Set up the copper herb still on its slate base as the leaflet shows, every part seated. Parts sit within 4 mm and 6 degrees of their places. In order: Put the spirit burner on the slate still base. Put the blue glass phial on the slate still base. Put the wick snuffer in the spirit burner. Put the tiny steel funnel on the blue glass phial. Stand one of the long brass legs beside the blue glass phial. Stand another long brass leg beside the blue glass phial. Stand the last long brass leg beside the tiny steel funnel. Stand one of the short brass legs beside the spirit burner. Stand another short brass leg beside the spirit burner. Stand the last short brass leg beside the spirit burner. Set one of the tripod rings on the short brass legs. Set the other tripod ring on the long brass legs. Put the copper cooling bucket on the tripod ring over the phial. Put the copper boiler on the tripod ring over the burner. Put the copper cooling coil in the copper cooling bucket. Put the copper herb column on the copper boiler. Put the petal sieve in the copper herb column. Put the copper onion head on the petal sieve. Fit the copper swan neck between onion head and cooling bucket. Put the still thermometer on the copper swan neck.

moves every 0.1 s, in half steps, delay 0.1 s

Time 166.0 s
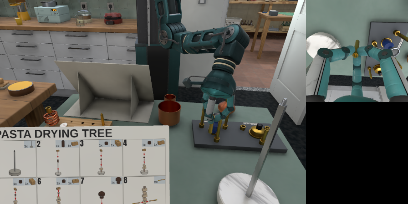C531 R552593378499600500552501586005t500486650i508505648m492505648e520544444

R601500556502468498500i479485483m520485484
R599502563502468500500i479485483m520485484
R596504567500468500500i480485483m520485484
R590510573500470498500i480485483m520485484
R583516576500470498500i480485483m520485484
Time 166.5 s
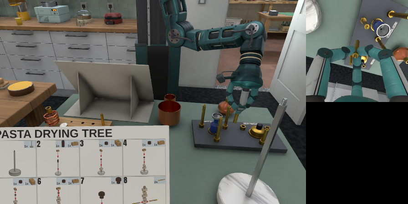C531 R577594395499600500526501597005t500486650i508505648m492505648e527543447

R575530577502468498500i480485483m520485484
R565546574502468498500i480485483m520485484
R547564561502472498500i480485483m520485484
R532570543500476498500i480485483m520485484
R516560524500484498500i480485483m520485484
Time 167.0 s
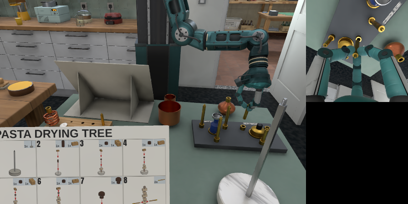C531 R592607411499600500500500600005t500486650i508505648m491505648e531543451

R507540511500492498500i480485483m520485484
R500518502i480485483m520485484
Ri480485483m520485484
R500500498i480485484m520485484
Ri480484484m520485484
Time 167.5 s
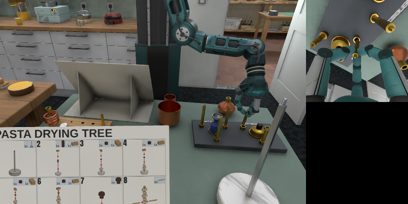C531 R593612412500600500497500600005t500486650i508505648m491505648e531543452

Ri480484484m520485484
Ri480484483m520485484
R500500502496500500500i480484483m520485484
R500502502494498499500i480484483m520485484
R500502504492498499500i480484483m520485484
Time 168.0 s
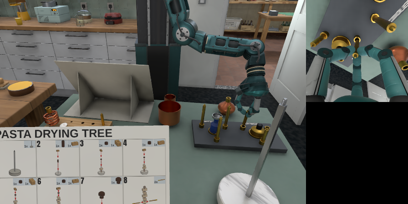C531 R593613412500600498496502600005t500486650i508505649m491505648e531543452

R498504504490500499500i480484483m519485484
R498506502i480484483m519484484
R500510502496500500500i480484483m519484484
R502510500498500500500i480484483m519484484
R500510500i480484483m519484484
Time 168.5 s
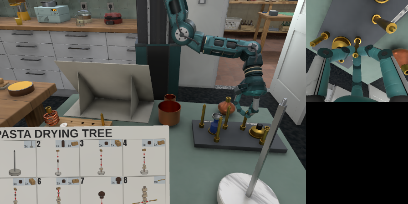C531 R593615413500600493496507600005t500486650i508505649m491505648e531543453

R500510500i480484483m519484484
R498510500i480484483m519484484
R500510500i480484483m519484484
R500510500t500522486i480484483m519484484
R500510500i481484483m519484484
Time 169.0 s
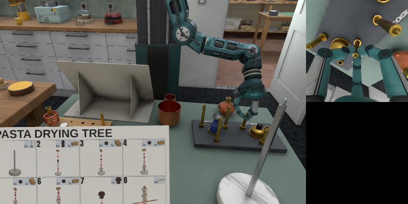C531 R593618413500600493496507600005t500487650i508505649m491505648e532543453

R500508500i481484483m519484484
R500504500i481484483m519484484
Ri481484483m519484484
Ri481484483m519484484
Ri481484483m519484484
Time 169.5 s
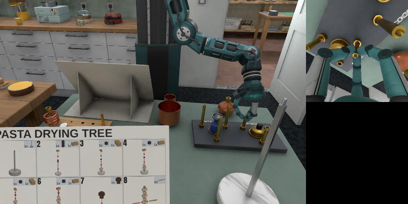C531 R593618413501600492496508600007t500486650i509505649m491505649e532543453

Rt500517490i485488488m515488489
Rt500506497i495495497m505496497
Rt500499500i501500500m499500500
Rt500499500
Rt500499500i501501500m499501500
Rt500498500i502501500m498501500
R500502500
Rt500498500i502501500m498501500
Rt500498500i504503501m496502501
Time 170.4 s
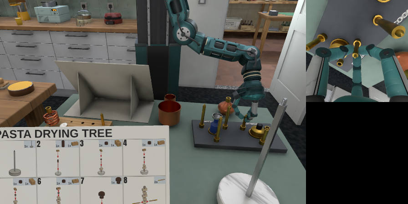C531 R593619413500600493496507600012t500483650i511506649m488507649e532543453

Rt500497501i506503502m495503502
Rt500497502i506504503m494503503
Rt500497501i505503502
R500498500t500498501m497502501
R500490500i502501501m498501501
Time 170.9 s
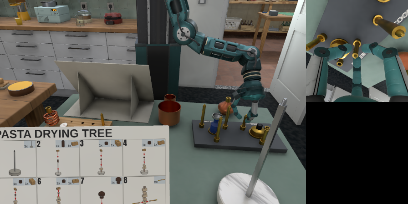C531 R593618413501600493496508600026t500478652i518511652m482510652e532543453

R498480500
R496464496500504500500t500499500
R491450491500510500500t500500501
R482442482502518500500t500500501
R470442473502528500500t500501500
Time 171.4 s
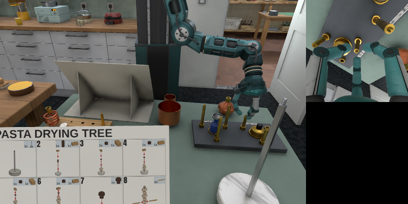C531 R592610412500600492501508600028t500477653i520511653m481511653e529543453

R461446464502534500500
R453450464502538500500
R443458465502540500500
R435464466502540500500t500499500
R425472469502540500500
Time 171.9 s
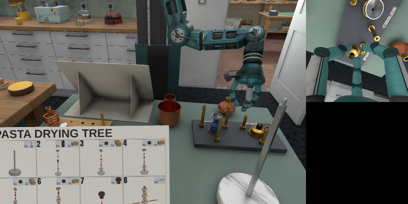C531 R580597403499600495532505595028t500478652i520511653m481511653e526544451

R418476472500540498500
R412482478500540498500
R407486481500540498500
R405490485502540500500
R402494491502540500500
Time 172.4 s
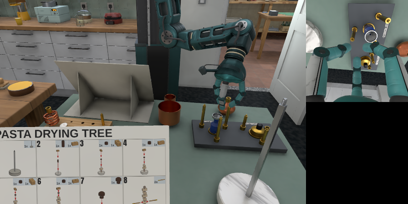C531 R556592397500600496566503575028t500477652i520511653m481511653e516546453

R402498495500540500500
R402500497500540500500
R403502501500540500500
R407504504500540500500
R409508506500540500500
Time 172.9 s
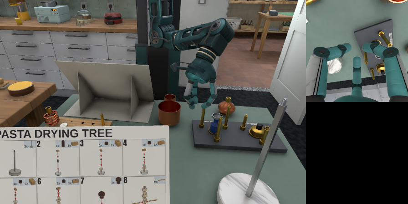C531 R531592397500600497588501548028t500477652i520511653m481511653e507547459

R413510508502538500500
R415510510502538502500
R417510510500540502500
R421512511500540502500
R422514513500540502500
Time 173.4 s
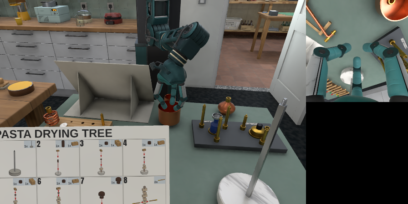C531 R511594399500600497598501518028t500477652i520511653m481511653e504547464

R424514513502540502500
R426514515502540500500
R428516516500540500500
R430516516500540502500
R432516518500540502500
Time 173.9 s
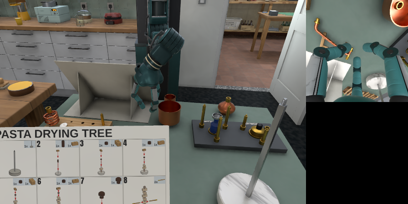C531 R492598403500600498598500482028t500477652i520511653m481511653e505547466

R434514518500540502500
R436514518500540500500
R438514518502538500500
R438514518502538502500
R440514519502540502500
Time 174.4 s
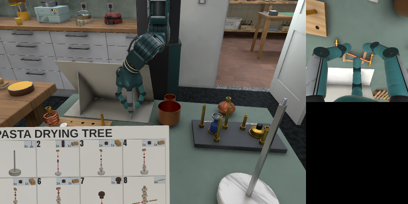C531 R476602408500600499586500450028t500477652i520511653m481511653e506547463

R442514521500540502500
R444512523500540500500
R446510523500540500500
R448510523502540500500
R450510521502540500500
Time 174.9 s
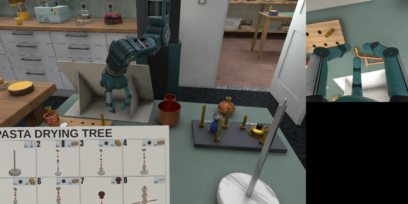C531 R460606414500600499561500420028t500477652i520511653m481511653e503547457

R452510524502540500500
R452510524500540500500
R454510522500538500500
R460512520502534500500
R466516517502530500500
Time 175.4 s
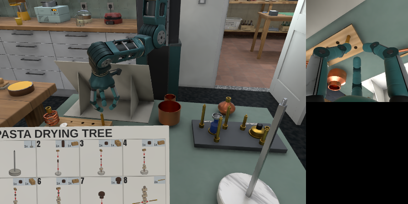C531 R449608419500600499533499406028t500477652i520511653m481511653e497546452

R479518512500520500500
R488514505500512500500
R496508502
hold
hold
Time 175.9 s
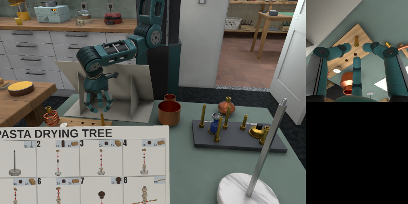C531 R445611421501600500520500402028t500477652i520511653m481511653e494546450

hold
R500512500500498502500
R500526500
R500538502
R500542500t500503500i498499500m502499500
R500538500t500506498i492495497m508495497
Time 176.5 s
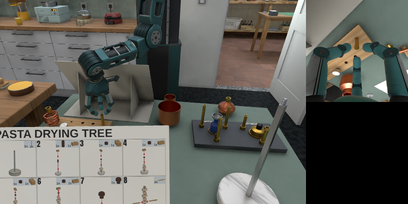C531 R445618421500600500521500402028t500478652i519511653m481511653e494546449

R500528500t500502500i498499500m502499500
R500514500t500507497i491495496m509495496
Rt500499501i502501501m498501501
hold
Rt500499502i502501502m498501502
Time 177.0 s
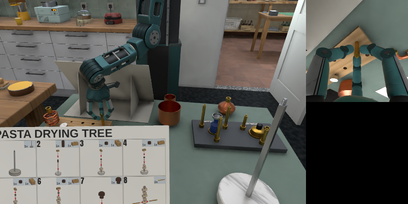C531 R445622421500600500521500402018t500482652i515508651m485508651e493545449

Rt500504501i498499501m502499501
hold
Rt500506500i496498500m504498500
Rt500505500i496498500m504498500
Rt500504498i496498498m504498498
